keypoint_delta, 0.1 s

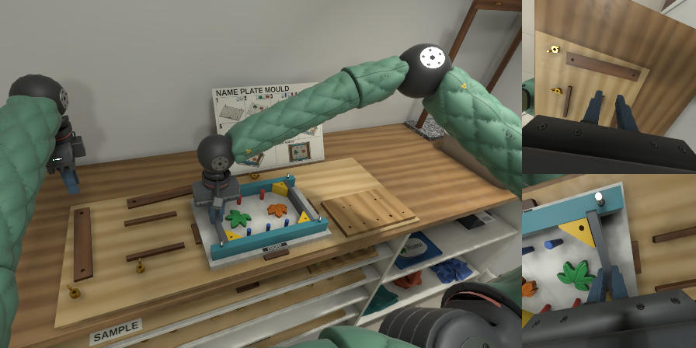R -68 585 560, 0 100 -1, -93 -1 -37, 11. L -393 467 524, 0 100 0, -46 0 89, 25. Camera 647, 6 60 80, 100 -9 0

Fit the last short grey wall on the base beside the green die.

R500502500490500496510500504 L500500500
